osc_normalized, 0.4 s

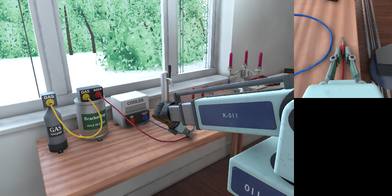R -128 -557 800, -72 -3 -69, -4 100 -1, 13. Base. Camera 502 115 1269, -49 -82 -29, -85 52 -5

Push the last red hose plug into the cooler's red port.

[0.060, 0.021, 0.281, 0.001, 0.001, 0.122, 1.00, 0.000, 0.000, 0.000]
